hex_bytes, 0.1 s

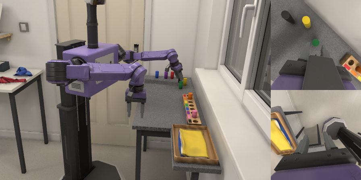R 14 543 1099, 0 100 0, -99 0 11, 50. L 360 618 1914, 39 90 19, 44 0 -90, 39. Base. Camera 1515, 1 36 93, 100 -2 0

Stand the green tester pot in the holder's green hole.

8008008008008008007757FD80281C80080080082B800800800
